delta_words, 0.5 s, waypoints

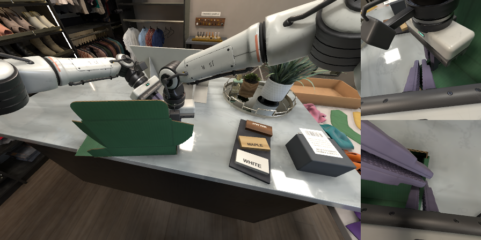R -18 407 323, 0 100 0, 100 0 3, 9. L -28 340 367, 69 64 -34, -46 3 -89, 7. Base. Head 0 45. Camera 433, 0 70 71, 100 0 0

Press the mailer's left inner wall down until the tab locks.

R right 1 down 3 tipaway 0 close 1 L left 1 down 9 away 4 tipnear 1 ccw 1 tipleft 2 open 1 B500500500
